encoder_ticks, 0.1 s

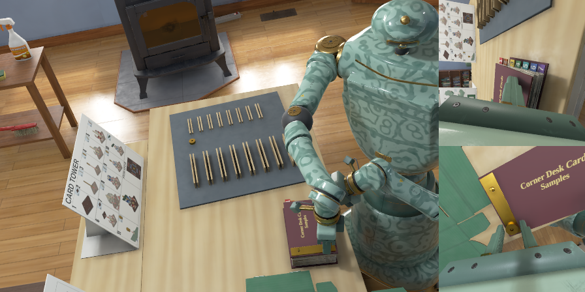R joints 95 -10 -86 48 116 -108 -31, 577 65 80, 1 0 -100, -84 -54 -1, 33. L joints 42 20 -53 122 53 -80 125, 460 -50 73, 44 -67 -60, -33 50 -80, 0. Torso joints 249. Base. Camera 1254 543 1257, -46 -58 -67, -68 72 -16
3132,1937,1064,2589,3367,819,1695,33,2520,2276,1446,3439,2649,1143,3465,0,249,0,0,2048

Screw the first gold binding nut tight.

3111,1932,1109,2583,3334,788,1386,33,2521,2275,1444,3434,2652,1141,3464,0,249,0,0,2048
